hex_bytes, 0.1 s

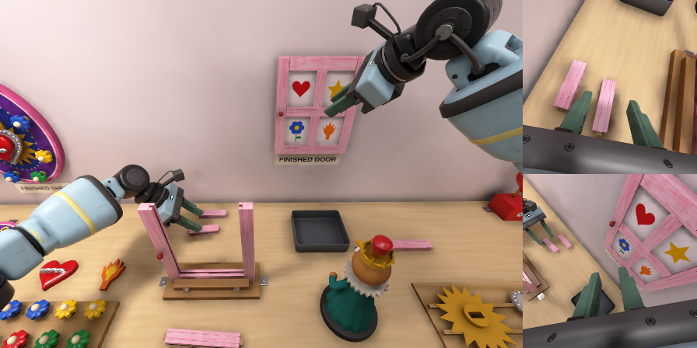R 147 171 448, -41 71 57, 48 -37 80, 25. L -185 514 449, 64 76 9, 14 0 -99, 50. Base. Camera 1357, 0 61 79, 100 0 0

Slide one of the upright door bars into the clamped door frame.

800800800800800800C527E17EB8607EC7FC8118CA800800800
